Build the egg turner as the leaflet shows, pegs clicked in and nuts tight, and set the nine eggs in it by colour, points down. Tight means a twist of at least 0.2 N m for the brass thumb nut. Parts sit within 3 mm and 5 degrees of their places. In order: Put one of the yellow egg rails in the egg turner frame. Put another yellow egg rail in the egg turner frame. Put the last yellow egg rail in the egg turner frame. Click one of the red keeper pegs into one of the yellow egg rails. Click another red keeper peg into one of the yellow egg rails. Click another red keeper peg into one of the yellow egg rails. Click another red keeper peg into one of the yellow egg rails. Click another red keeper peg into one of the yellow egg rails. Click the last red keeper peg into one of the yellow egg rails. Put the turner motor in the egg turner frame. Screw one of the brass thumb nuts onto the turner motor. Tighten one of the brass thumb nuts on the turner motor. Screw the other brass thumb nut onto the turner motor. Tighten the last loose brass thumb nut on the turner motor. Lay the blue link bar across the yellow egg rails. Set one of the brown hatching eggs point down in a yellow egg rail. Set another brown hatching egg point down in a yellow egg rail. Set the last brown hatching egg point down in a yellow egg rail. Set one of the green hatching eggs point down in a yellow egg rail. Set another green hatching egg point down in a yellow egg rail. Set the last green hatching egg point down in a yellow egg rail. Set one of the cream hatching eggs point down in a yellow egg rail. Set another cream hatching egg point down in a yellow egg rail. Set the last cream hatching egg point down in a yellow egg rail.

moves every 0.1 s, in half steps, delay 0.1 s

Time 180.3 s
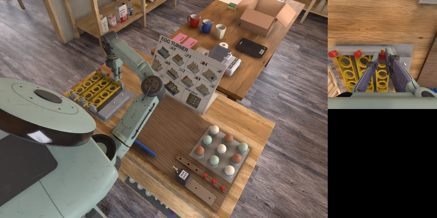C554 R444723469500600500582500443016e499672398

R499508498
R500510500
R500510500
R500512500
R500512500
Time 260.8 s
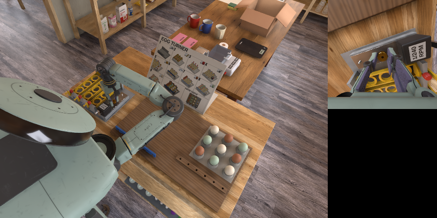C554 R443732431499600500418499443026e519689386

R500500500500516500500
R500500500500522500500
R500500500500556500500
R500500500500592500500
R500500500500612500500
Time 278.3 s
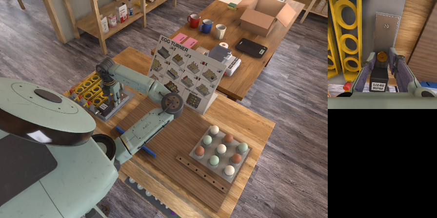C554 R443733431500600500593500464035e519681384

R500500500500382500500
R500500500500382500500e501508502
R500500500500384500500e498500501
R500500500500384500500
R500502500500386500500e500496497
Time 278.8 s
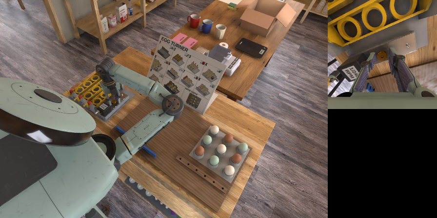C554 R443733431500600500578500563035e519685385

R500502500500386500500
R500500500500386500500e500508503
R500500500500382500500e500494497
R500500500500382500500
R499498498500386500500
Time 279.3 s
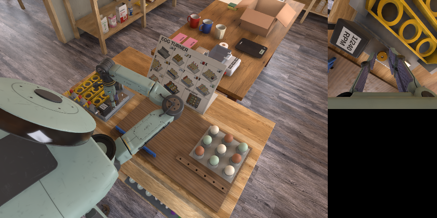C554 R443733431500600501485499599035e519686385

R500500500500382500500e500496500
R500502500500384500500e500488497
R500500500500382500500
R500500500500384500500e500498500
R501500502500386500500
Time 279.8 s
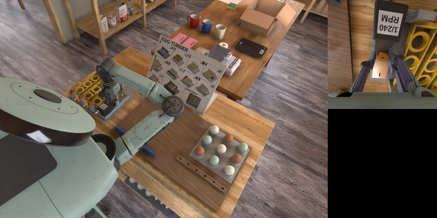C554 R443733431499600500407499537035e520687385

R500498500500390500500
R500500500500416500500e498510504
R500500500500444500500e499488498
R500500500500458500500e500474493
R500500500500462500500
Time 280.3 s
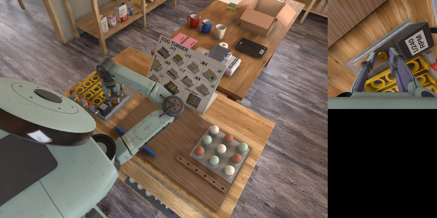C554 R443733431499600500407499462035e520687385

R500502500500464500500
R500500500500466500466
R500500500500484500500
R500500500500504500500
R500500500500514500500
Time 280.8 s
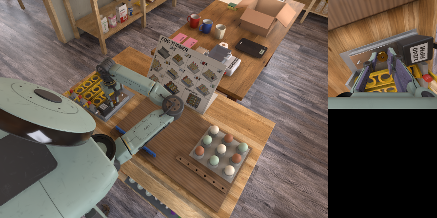C554 R443733431499600500419499441026e520687385

R500500500500516500500
R500500500500516500500
R500500500500516500500
R500500500500524500500
R500500500500532500500
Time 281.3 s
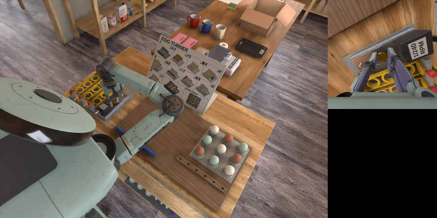C554 R443733431499600500412499453025e520685384

R500500500500538500500
R500500500500538500500
R500500500500538500500
R500500500500542500500
R501500502500568500500
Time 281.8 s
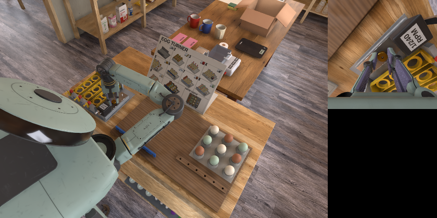C554 R443733431499600500401499485025e520683384

R501500502500596500500
R501500502500610500500
R501500502499614498500
R501500502499612498500
R501500502502614499500e496484495
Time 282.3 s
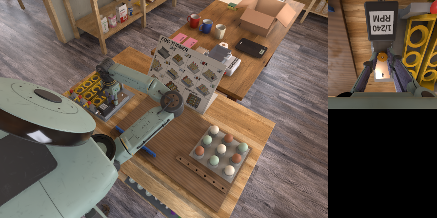C554 R443733431499600500425499566025e519675381

R501500502500616497500
R503500500499612498500e500504503
R503500500500612500500e501504502
R503500500500612500500e501506502
R503500500500592500500e500506503
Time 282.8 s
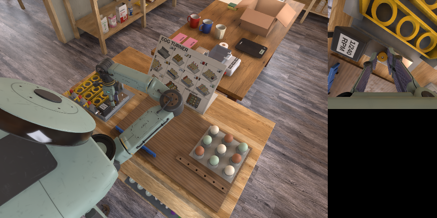C554 R443733431500600500517500599025e518673381

R503500500499570498500
R503500500499558498500
R503500500499556498500e498488497
R503500500500554500500e502512503
R503500500500556500500e505522506
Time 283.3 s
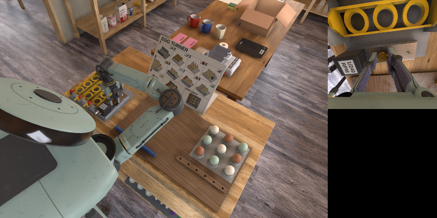C554 R443733431500600500571500571025e518672381

R502500499499554498500
R502500499499556498500
R502500499500556500500e498492497
R502500499500554500500e502514503
R500500500500498500500e500500500
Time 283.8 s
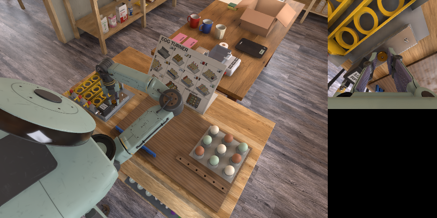C554 R443733431500600500596500529025e518672381

hold
hold
hold
hold
R500498500500512500500
R500496500500524500500
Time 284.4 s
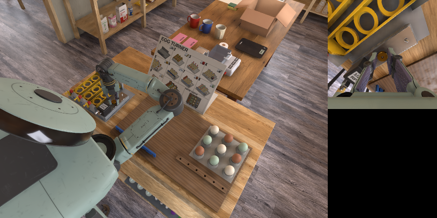C554 R443733431500600500594500534025e518672381

R500496500500534500500e501504502
R500496500500536500500e503520508
R500496500500538500500
R500498500500534500500
R502498499500522500500
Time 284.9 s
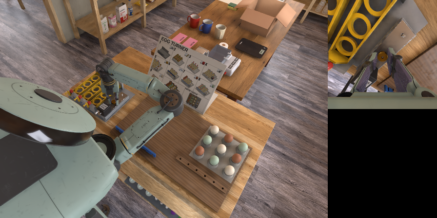C554 R443733432500600500600500509025e518674381

hold
hold
R500498500500502500515
R500498500500502500509
hold
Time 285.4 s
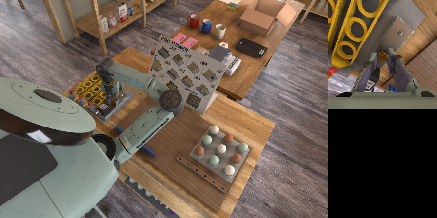C554 R443733431500600500600500500026e518673381

hold
R500494500
R500470500
R504444502
R526432508499494498500
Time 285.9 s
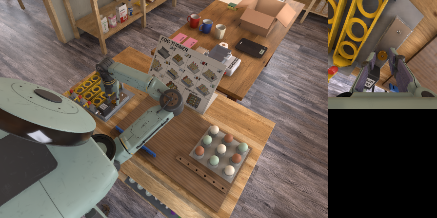C554 R443730431500600500600500499034e518672381

R552434517500486500505e513494478
R579452527500466500500
R594472530500448500500
R599490534499438498500
R599496534500436500500
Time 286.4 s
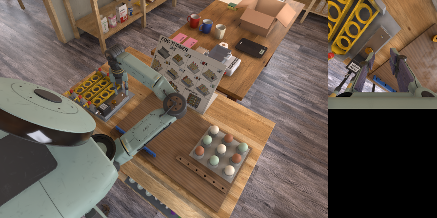C554 R458716436500600500598500521039e522672375

R600500536500436500500e518510474
R602502534502436499500e517502473
R601504533500436497500e513508481
R598514532502436499500e510504483
R595528532502436499500e509508486
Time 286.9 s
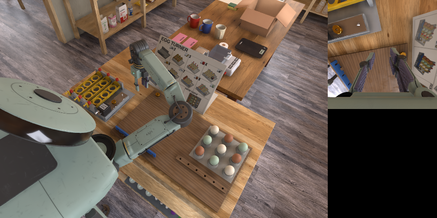C554 R483716445499600500571501571039e527677369

R588540529502442499500
R567558523502458499500
R543568515500478497500
R520558507
R507544502
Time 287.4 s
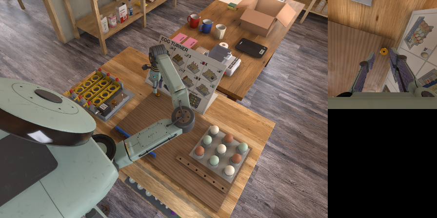C554 R503728452500600500536500593039e530683367

R501524502
R500510500
hold
hold
hold
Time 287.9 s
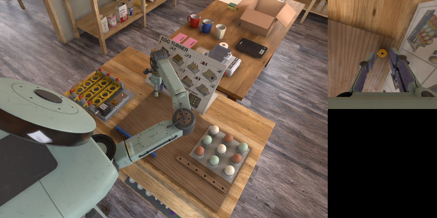C554 R504734452500600500535500594039e531686367

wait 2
R500512500
R500526500500500503500
R500530500
R500522500
hold
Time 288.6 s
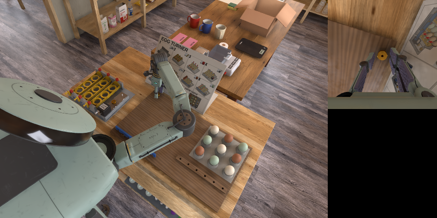C554 R504738452499600500535500594039e531688367

hold
R500500500
R500500500500502500461
hold
hold
hold
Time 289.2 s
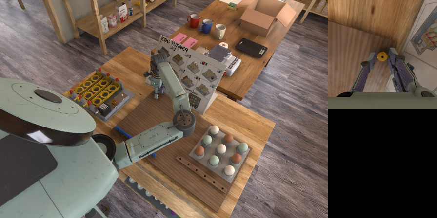C554 R504739452499600500536500593031e531689366

hold
hold
hold
hold
hold
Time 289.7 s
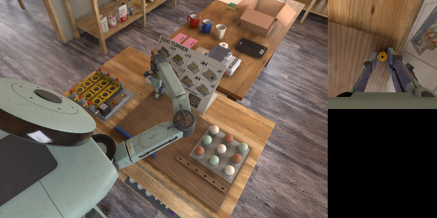C554 R504739452499600500536500593025e531689366

hold
R498470501
R494440499500496500500
R486422498502482499500
R475430496500466500500
R469446495500448500500e487464509
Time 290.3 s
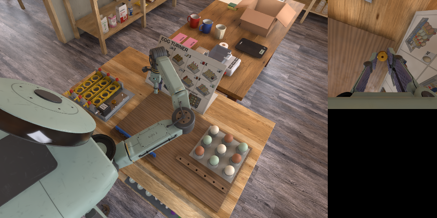C554 R502727452499600501528499596025e530684367

R465460496500434500500e486462505
R462470496500426500500e487474509
R459478495500428500500
R455482496500428500500
R454486494500428500500
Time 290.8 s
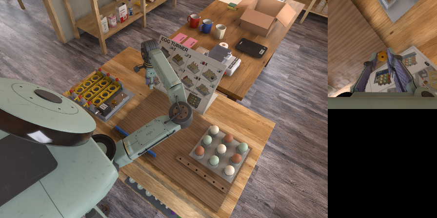C554 R492718451500600500469499595025e527677369

R451490494498426501500e489490515
R451494494497426500500e487480512
R454496494500426500500e488488514
R451498494500426500500
R451500494500426500500
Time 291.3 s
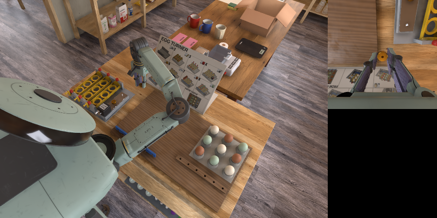C554 R479716449500600500416500555025e524675373

R451500494500428500500
R452502493498428501500e489498515
R451502494498426501500e485484513
R451504494500426500500e486492518
R449506495501430502500e487508522
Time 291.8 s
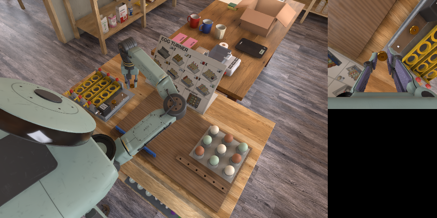C554 R467716447500600499400500491025e521675378

R444514494501444502500e486516528
R437522492500458500500
R451532494500478500500
R475536496
R494524499
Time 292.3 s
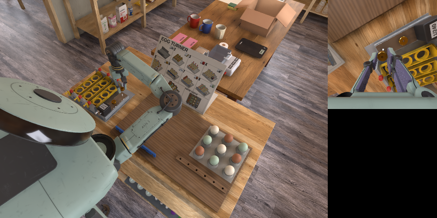C554 R453722446500600500411500455025e517678385

R500510500
hold
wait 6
R500502500
R500504500
R500508500
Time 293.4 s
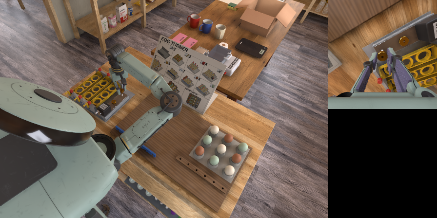C554 R453725446500600500411500455025e518680385

R500510500
R500510500
R500510500
R500510500
R500512500
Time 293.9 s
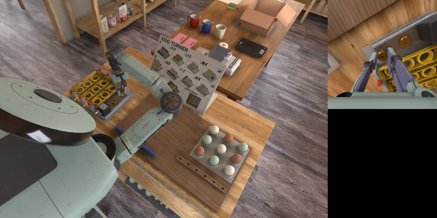C554 R453727446500600500411500455025e518681385

R500512500
R500512500
R500510500
R500510500
R500510500
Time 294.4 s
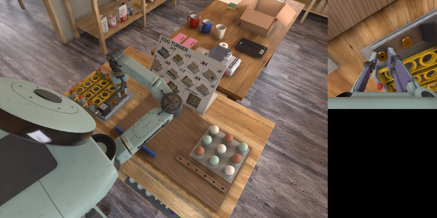C554 R453730446500600499411500455025e518683385

R500510500
R500510500
R500510500
R500508500
R500498500
hold
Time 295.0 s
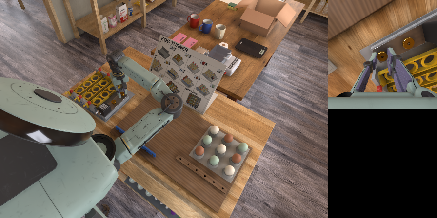C554 R453732446500600500411500455025e519684385

hold
hold
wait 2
R500496500502544499500
R500496500502588499500
R500496500500610500500
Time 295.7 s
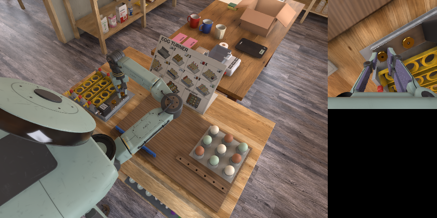C554 R453732446500600500406500465025e519683385

R500496500500610500500
R500496500500612500500
R500496500500610500500
R500496500500612500500
R500496500500614500500
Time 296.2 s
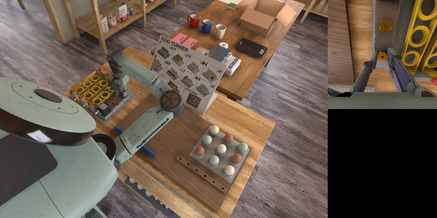C554 R453732446500600500419500558025e518676383

R500496500500612500500e496488498
R500496500500610500500e498496501
R501496502500612500500e497494500
R501496502500612500500e498500501
R501496502500612500500
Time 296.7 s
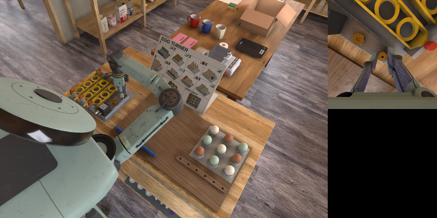C554 R453732446499600500505500600025e517672382

R501496502500612500500e501508504
R501496502500612500500e501506504
R501496502500612500500e498498501
R501496502500610500500e498500501
R501496502500612500500
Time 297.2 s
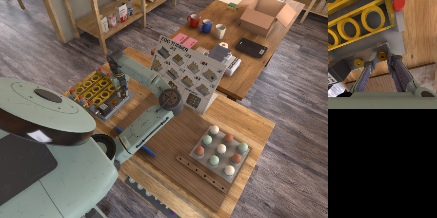C554 R453732446500600500587500550025e517673382

R501496502500610500500e498500501
R501496502500612500500e501504502
R501496502500612500500
R501496502502612499500e500502503
R501496502502612499500
